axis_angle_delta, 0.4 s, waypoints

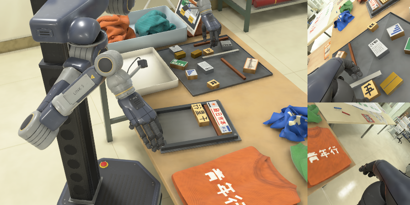R 302 -439 266, 0 0 -100, 82 -57 0, 96, tips 15 -12 123, 21 106 124, 4 106 125, -13 107 122, -28 104 102. L 447 493 74, 0 0 -100, -60 80 0, 48, tips 15 -15 124, 24 -78 125, 6 -79 125, -10 -40 66, -21 -39 59. Base. Camera 497 -1331 1063, -15 79 -60, 99 16 -4

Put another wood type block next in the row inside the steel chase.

right position: 0.0 0.0 0.0; ring: 0.0 0.0 0.0
left position: 0.0 0.0 -1.3; gripper: 4.8; thumb: 0.0 0.0 0.0; index: 0.0 0.0 0.0; middle: 0.0 0.1 0.0; ring: 0.0 0.0 0.0; little: 0.0 0.0 -0.1
base: 0.0 0.0 0.0
